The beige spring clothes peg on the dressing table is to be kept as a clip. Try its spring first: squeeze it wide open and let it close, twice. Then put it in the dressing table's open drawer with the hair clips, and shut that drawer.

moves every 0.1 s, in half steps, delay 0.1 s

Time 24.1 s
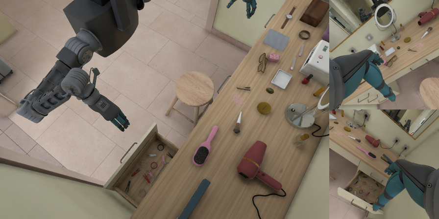C566 R447708338500600500582500443096t515488623i521606624m504606625r487607622e355715349 L589704478501600500418501558096t515512623i521394624m504394625r487393622e538706562

hold
Lm500502500
Li498500500m500519499r500511501
Li496500500m500544485r500542494
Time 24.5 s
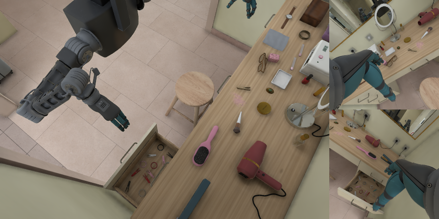C566 R447708338500600500582500443096t515488623i521606624m504606625r487607622e355715349 L589704478501600500418501558096t515512623i521394624m504395625r487393622e538706562

Li495500500m502555462r502563467
Lm502541456r503551448
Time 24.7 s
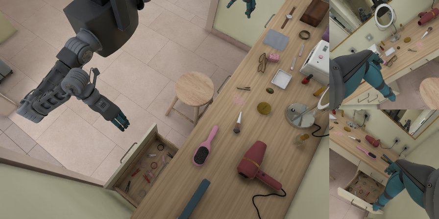C566 R447708338500600500582500443096t515488623i521606624m504606625r487607622e355715349 L589704478501600500418501558085t515512623i518395624m504428617r487423620e538706562

Li498500500m502517469r503523456
hold
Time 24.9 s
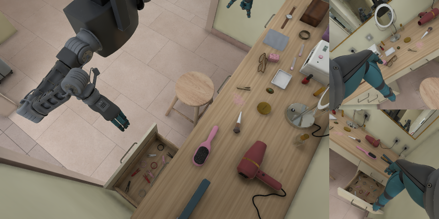C566 R447708338500600500582500443096t515488623i521606624m504606625r487607622e355715349 L589704478501600500418501558071t515512623i516396624m506455585r490460581e538706562

Lm500501494r500500492
Lm500500496
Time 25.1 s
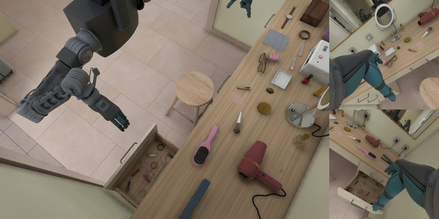C566 R447708338500600500582500443096t515488623i521606624m504606625r487607622e355715349 L589704478501600500418501558072t515512623i516395624m506456578r490460570e538706562

R500504500 L500504500
R500512500e500512500 L500512500e500512500
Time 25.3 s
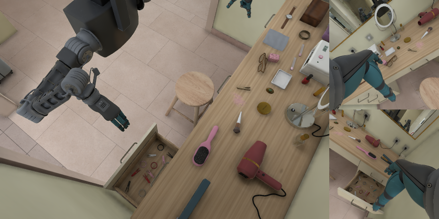C566 R447708338500600500582500443096t515488623i521606624m504606625r487607622e355715349 L589705478501600500418501558072t515512623i515395624m506456575r490460567e538706562

R500526500e500524500 L500526500r500499499e500526500
R500538500e500538500 L500538500e500540498
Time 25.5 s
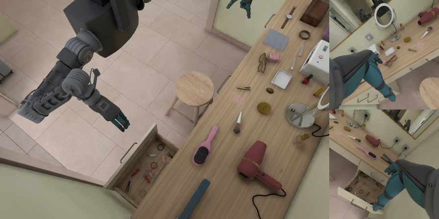C566 R447710338500600500582500443096t515488623i521606624m504606625r487607622e355717349 L590706478501600500418501558072t515512623i515395624m506456575r490460567e538707562

R500546500e500548500 L500546500e498542502
R500552500e500554502 L500552500e497544505
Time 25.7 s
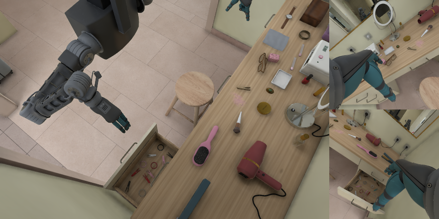C566 R447715338500600500582500443096t515488623i521606624m504606625r487607622e355720349 L590711478501600500418501558072t515512623i515395624m506456575r490460566e538711562

R500544500e500544500 L500542500e498538502
R500540500e500540500 L500540500e500540500
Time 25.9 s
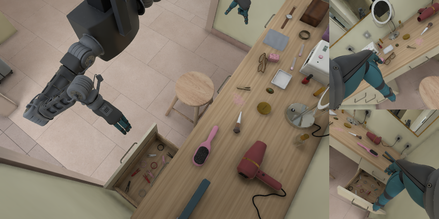C566 R447720338500600500582500443096t515488623i521606624m504606625r487607622e355726349 L590716478501600500418501558072t515512623i515395624m506456575r490459566e538716562

R500540500e500540500 L500542500e500542500
R500540500e500540500 L500542500e500542500
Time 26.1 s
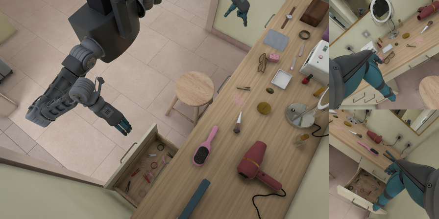C566 R447724337500600500582500443096t515488623i521606624m504606625r487607622e355730349 L590720478501600499418501558072t515512623i515395624m506456575r490459566e538720562

R500536500e500538500 L500536500e502540500
R500532500e500534500 L500532500e502536500
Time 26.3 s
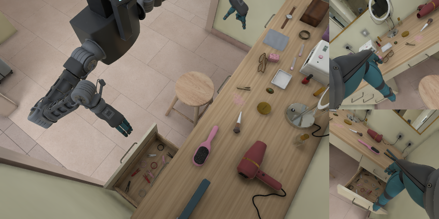C566 R447729338500600500582500443096t515488623i521606624m504606625r487607622e355735349 L590725478501600500418501558072t515512623i515395624m506456575r490459566e538724562

R500532500e500532500 L500534500e500532502
R500536500e500534500 L500536500e500534502
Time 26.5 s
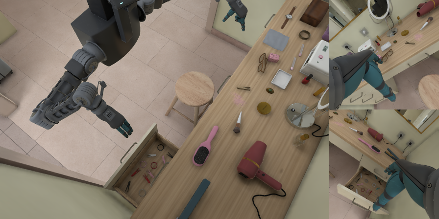C566 R447732338500600500582500443096t515488623i521606624m504606625r487607622e356738349 L589728478501600499418501558072t515512623i515395624m506456575r490459566e538728562

R500540500e500538500 L500538500e500538500
R500538500e500540500 L500538500e500540500
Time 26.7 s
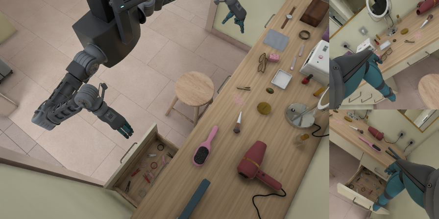C566 R447736338500600500582500443096t515488623i521606624m504606625r487607622e355742349 L589732478501600500418501558072t515512623i515395624m506456575r490459566e538732562

R500536500e500536500 L500536500e500536500
R500536500e500536500 L500536500e500536500
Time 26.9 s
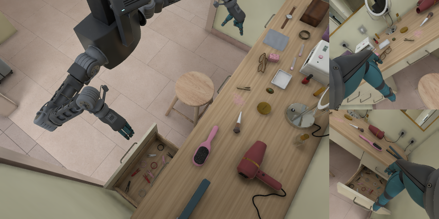C566 R447740338500600500582500443096t515488623i521606624m504606625r487607622e356746349 L590736478501600499418501558072t515512623i515395624m506456575r490459566e538736562

R500536500e500536500 L500536500e500538500
R500534500e500534500 L500534500e500536500
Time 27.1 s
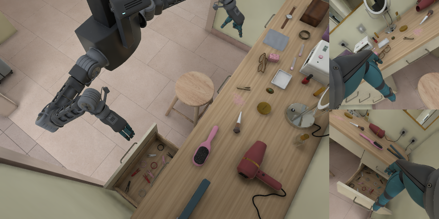C566 R447744338500600500582500443096t515488623i521606624m504606625r487607622e355750349 L590740478501600500418501558072t515512623i515395624m506456575r490459566e538740562

R500532500e500532500 L500532500e500534500
R500528500e500528498 L500528500e502532498
